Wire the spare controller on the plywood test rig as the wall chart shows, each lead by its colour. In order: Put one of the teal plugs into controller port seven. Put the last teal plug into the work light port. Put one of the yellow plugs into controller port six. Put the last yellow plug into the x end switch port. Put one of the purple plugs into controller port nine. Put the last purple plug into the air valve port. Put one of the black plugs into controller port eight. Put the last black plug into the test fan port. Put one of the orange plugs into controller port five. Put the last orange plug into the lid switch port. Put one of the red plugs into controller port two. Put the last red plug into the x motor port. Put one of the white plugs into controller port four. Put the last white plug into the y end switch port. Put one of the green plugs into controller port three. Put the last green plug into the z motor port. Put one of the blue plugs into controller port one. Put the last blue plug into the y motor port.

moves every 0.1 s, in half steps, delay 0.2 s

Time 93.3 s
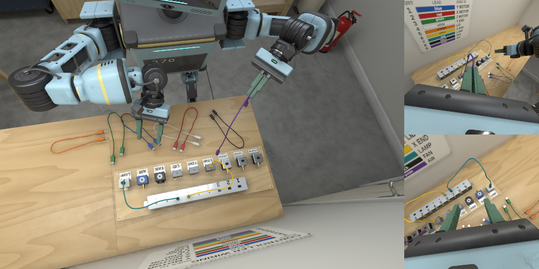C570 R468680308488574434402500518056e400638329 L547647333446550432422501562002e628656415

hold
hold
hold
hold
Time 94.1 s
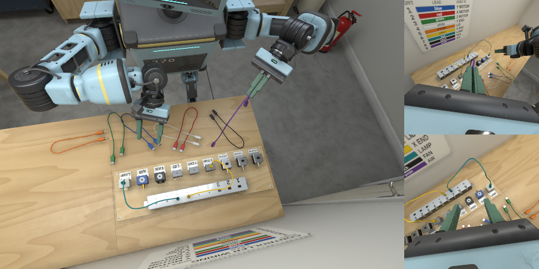C570 R468680308488574434402500518056e400638329 L547647334446550432422501562002e628656415

hold
hold
hold
hold
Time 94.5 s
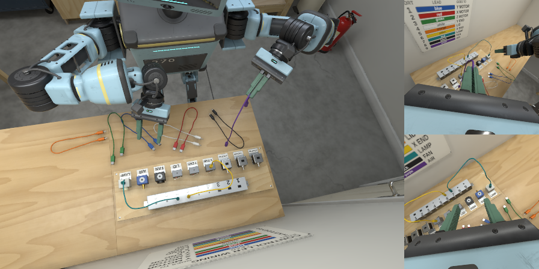C570 R468680308488574434402500518056e400638329 L547647334446550432422501562002e628656415

hold
hold
hold
hold
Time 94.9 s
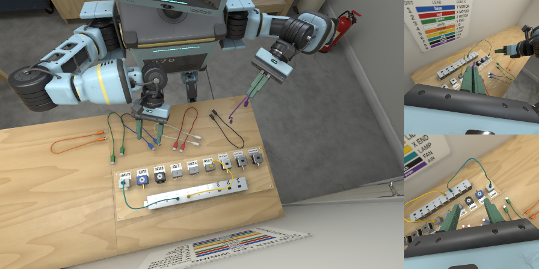C570 R468680308488574434402500518056e400638329 L547647334446550432422501562002e628656415

hold
hold
hold
hold
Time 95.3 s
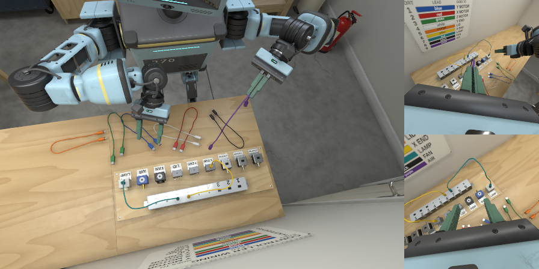C570 R468680308488574434402500518056e400638329 L547647334446550432422501562002e628656415

hold
hold
hold
hold
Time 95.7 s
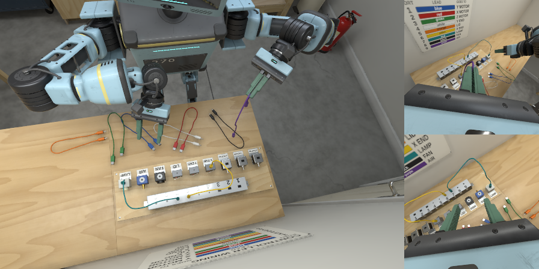C570 R468680308488574434402500518056e400638329 L547647334446550432422501562002e628656415

hold
hold
hold
hold
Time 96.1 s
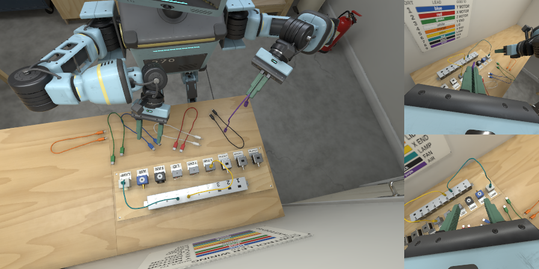C570 R468680308488574434402500518056e400638329 L547647334446550432422501562002e628656415

hold
hold
hold
hold
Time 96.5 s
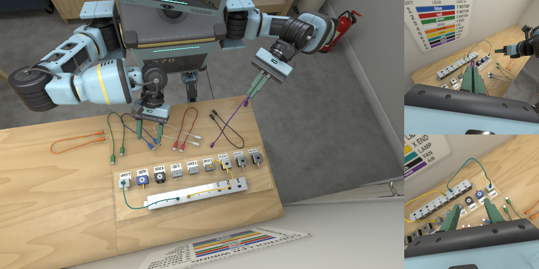C570 R468680308488574434402500518056e400638329 L547647334446550432422501562002e628656415

hold
hold
hold
hold
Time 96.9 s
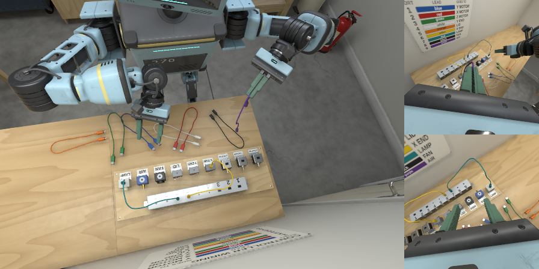C570 R468680308488574434402500518056e400638329 L547647334446550432422501562002e628656415

hold
hold
hold
hold
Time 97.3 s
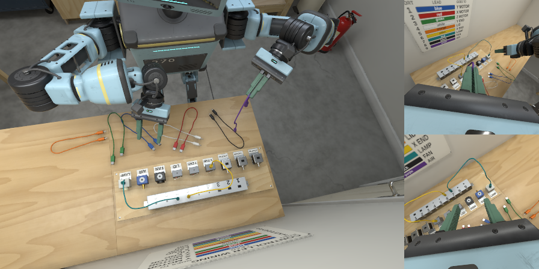C570 R468680308488574434402500518056e400638329 L547647334446550432422501562002e628656415

hold
hold
hold
hold
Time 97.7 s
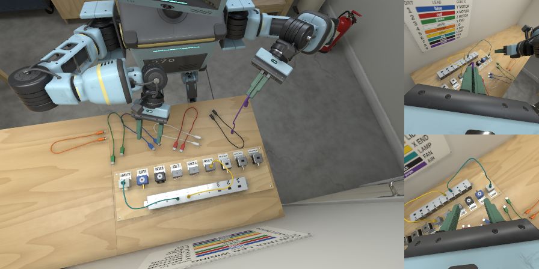C570 R468680308488574434402500518056e400638329 L547647334446550432422501562002e628656415

hold
hold
hold
hold
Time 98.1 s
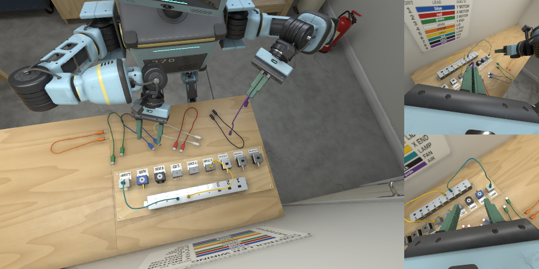C570 R468680308488574434402500518056e400638329 L547647334446550432422501562002e628656415

hold
hold
hold
hold
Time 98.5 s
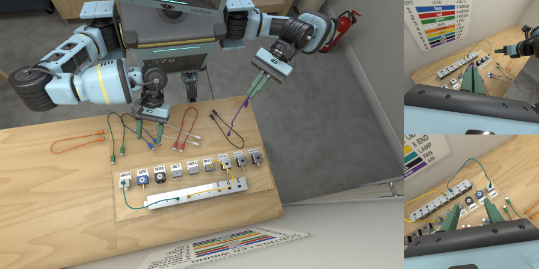C570 R468680308488574434402500518056e400638329 L547647334446550432422501562002e628656415

hold
hold
hold
hold
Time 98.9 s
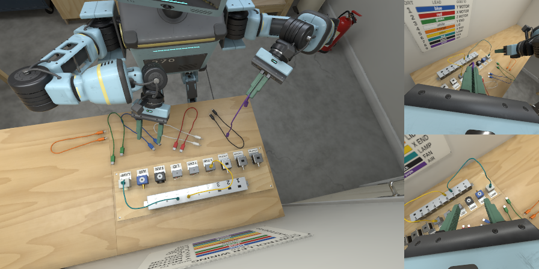C570 R468680308488574434402500518056e400638329 L547647334446550432422501562002e628656415

hold
hold
hold
hold
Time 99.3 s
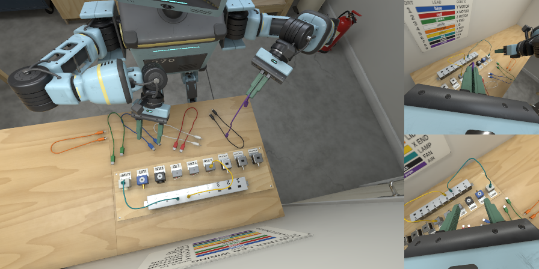C570 R468680308488574434402500518056e400638329 L547647334446550432422501562002e628656415

R500502497
R497518483e498496503 L500496500
R495532472e494494505 L500490500
R495524479e495496504 L498482499
